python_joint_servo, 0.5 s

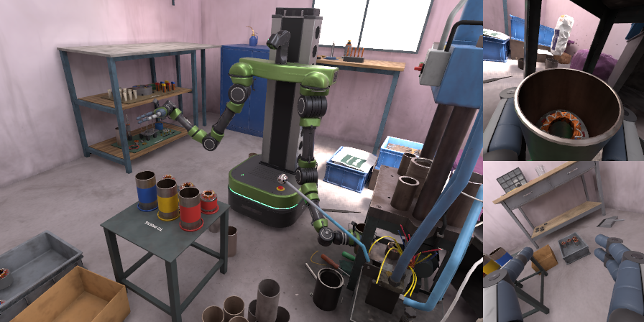R joints 68 22 110 101 -95 62, 480 -598 607, 99 -9 -14, -13 -94 -31, 95, tips 0 -56 146, 12 56 147, -12 56 147. L joints 44 4 62 -102 -73 -147, 173 638 211, -89 45 -3, 44 89 14, 29, tips 0 29 143, 12 -16 143, -12 -18 144. Torso joints 10. Base. Camera 1446 672 1119, -76 -48 -45, -55 83 4
right.servo_j([1.192, 0.384, 1.911, 1.766, -1.651, 1.079])
right.gripper.move(0.095)
right.move_thumb(0.000, -0.056, 0.146)
right.move_index(0.012, 0.056, 0.147)
right.move_middle(-0.012, 0.056, 0.147)
left.servo_j([0.772, 0.072, 1.090, -1.782, -1.269, -2.557])
left.gripper.move(0.029)
left.move_thumb(0.000, 0.029, 0.143)
left.move_index(0.012, -0.016, 0.143)
left.move_middle(-0.012, -0.018, 0.144)
torso.move(0.010)
base.move(0.000, 0.000, 0.000)

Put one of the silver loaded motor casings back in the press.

right.servo_j([1.192, 0.383, 1.908, 1.766, -1.652, 1.076])
right.gripper.move(0.096)
right.move_thumb(0.000, -0.057, 0.146)
left.servo_j([1.105, 0.096, 1.027, -2.104, -0.818, -2.282])
left.gripper.move(0.014)
left.move_thumb(0.000, 0.000, 0.132)
left.move_index(0.012, 0.001, 0.137)
left.move_middle(-0.012, 0.002, 0.137)
